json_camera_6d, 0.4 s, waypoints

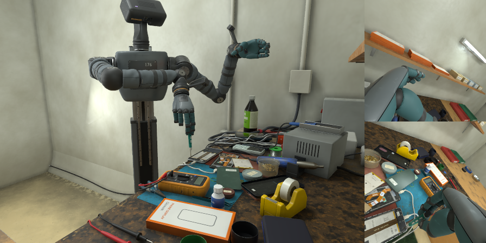R 26 35 867, 7 98 19, 10 18 -98, 3, tips 15 37 124, 24 56 126, 6 53 125, -10 42 60, -21 40 55. L 249 -271 885, -39 43 -81, -86 13 49, 96, tips 15 12 123, 21 -106 124, 4 -106 125, -13 -107 122, -28 -104 102. Camera 342, -1 -98 -22
{"right": {"position": [0.026, 0.035, 0.867], "rotation": [0.993, -0.082, 0.081, 0.095, 0.183, -0.979], "gripper": 0.003, "thumb": [0.015, 0.037, 0.124], "index": [0.024, 0.056, 0.126], "middle": [0.006, 0.053, 0.125], "ring": [-0.010, 0.042, 0.060], "little": [-0.021, 0.040, 0.055]}, "left": {"position": [0.249, -0.271, 0.885], "rotation": [-0.320, -0.890, -0.323, -0.864, 0.134, 0.485], "gripper": 0.096, "thumb": [0.015, 0.012, 0.123], "index": [0.021, -0.106, 0.124], "middle": [0.004, -0.106, 0.125], "ring": [-0.013, -0.107, 0.122], "little": [-0.028, -0.104, 0.102]}}

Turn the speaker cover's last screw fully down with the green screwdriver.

{"right": {"position": [0.030, 0.027, 0.864], "rotation": [0.874, -0.168, 0.456, 0.480, 0.150, -0.864], "gripper": 0.000, "thumb": [0.015, 0.042, 0.123], "index": [0.023, 0.051, 0.124], "middle": [0.006, 0.052, 0.125], "ring": [-0.010, 0.042, 0.061], "little": [-0.022, 0.041, 0.054]}, "left": {"position": [0.249, -0.271, 0.885], "rotation": [-0.320, -0.891, -0.323, -0.864, 0.135, 0.485], "gripper": 0.096, "thumb": [0.015, 0.012, 0.123], "index": [0.021, -0.106, 0.124], "middle": [0.004, -0.106, 0.125], "ring": [-0.013, -0.107, 0.122], "little": [-0.028, -0.104, 0.102]}}
